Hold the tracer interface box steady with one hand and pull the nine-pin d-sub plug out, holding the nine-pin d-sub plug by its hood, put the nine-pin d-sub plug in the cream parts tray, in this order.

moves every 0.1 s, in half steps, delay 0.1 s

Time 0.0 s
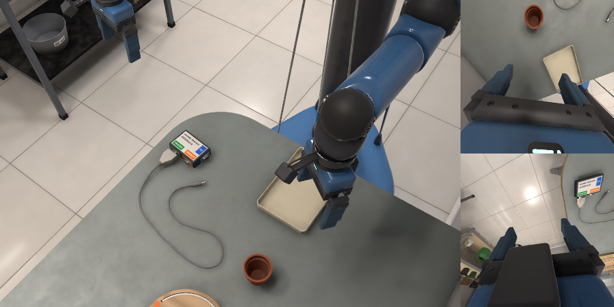C554 R435686457495600497568501426094e502652498 L537691356491599495470502596094e590641423

hold
R500502500 L500504500
R500512500e500514500 L500512500e500514500
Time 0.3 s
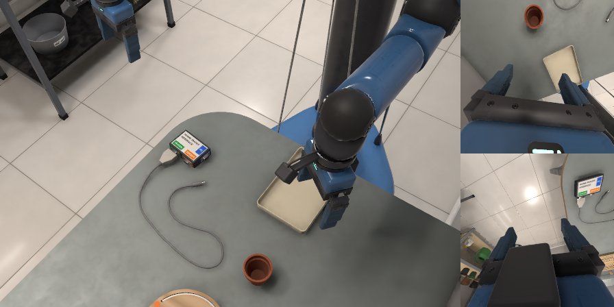C554 R435686457495600497568501426094e502652498 L537691356491599495470502596094e590641423

R500526500e500528500 L500524500e500528500
R500538500e500538500 L500536500e500538500
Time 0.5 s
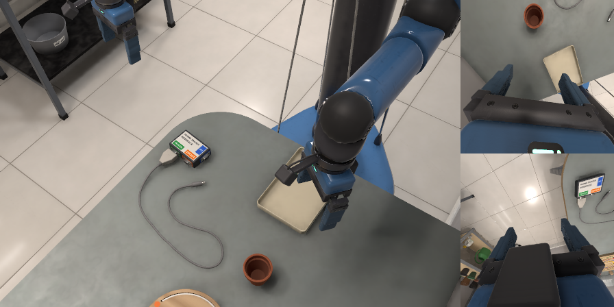C554 R435689457495600497568501426094e502656498 L537694357491599495470502596094e590644423

R500546500e502540501 L500546500e500540500
R502550501e503542502 L500550500e502542501
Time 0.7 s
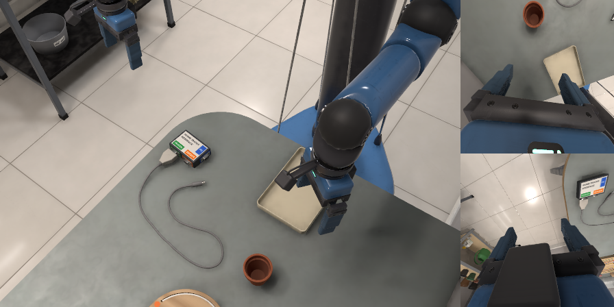C554 R435694457495600497568501426094e503660498 L537699357491599495470502596094e590649423

R502544501e502540501 L500544500e500540500
R500538500e500540500 L500538500e500540500
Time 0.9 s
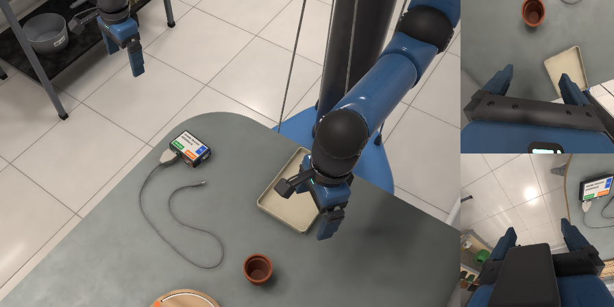C554 R435698457495600497568501426094e503662499 L537703356491599495471502596094e590651423

R500538500e498540499 L500538500e500540500
R500538500e500540500 L500538500e500540500
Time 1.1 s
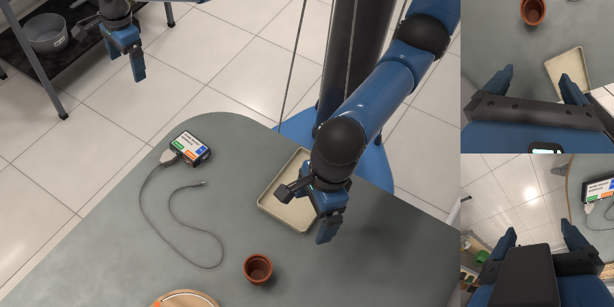C554 R435703457495600497568501426094e503667499 L537708356491599495471502596094e590656423

R500540500e500540500 L500540500e500540500
R500538500e500540500 L502538501e500540500
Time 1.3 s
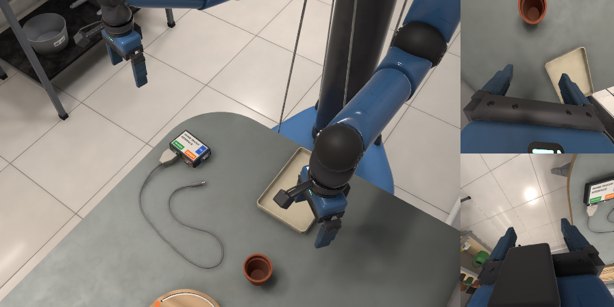C554 R435707457495600497568501426094e503671499 L537712356491599495471502596094e590660423

R500540500e500540500 L502540501e502540501
R500540500e500540500 L500540500e500540500
